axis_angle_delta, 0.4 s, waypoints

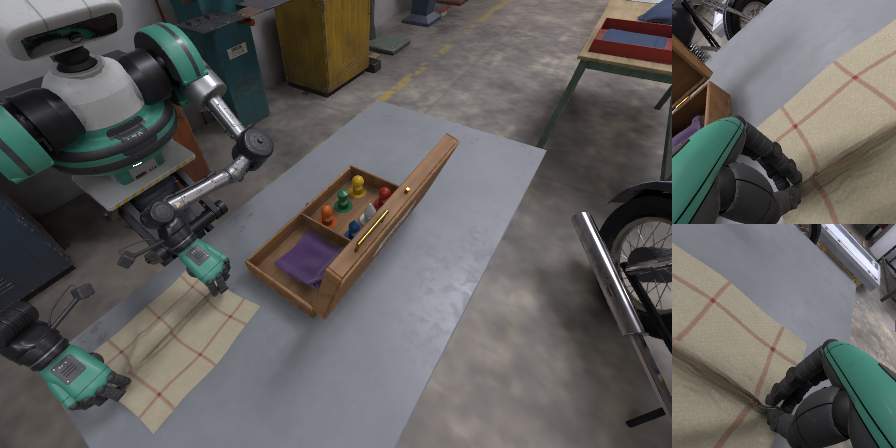R 441 -369 22, -1 1 -100, 100 5 -1, 0, tips 16 36 124, 25 50 125, 6 50 124, -10 41 58, -21 40 53. L 431 -115 22, -1 0 -100, -100 -5 2, 0, tips 14 -35 124, 24 -49 125, 7 -50 124, -9 -40 58, -21 -40 53. Base. Camera 919 -226 681, -42 51 -75, 81 59 -5

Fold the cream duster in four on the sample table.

right position: 0.2 -0.1 7.2; rotation: 0.10 -0.98 -0.14 0.7; gripper: 0.1; thumb: 0.1 1.6 -0.5; index: -0.3 -0.9 -0.4; middle: 0.0 -0.6 -0.3; ring: -0.1 0.1 -0.2; little: 0.0 0.0 -0.1
left position: 0.1 -0.1 7.3; rotation: 0.39 -0.83 -0.39 0.2; thumb: 0.2 -1.9 -0.7; index: -0.2 0.6 -0.3; middle: -0.2 0.6 -0.3; ring: -0.1 -0.2 -0.2; little: 0.0 0.0 -0.1
base: 0.0 0.0 0.0
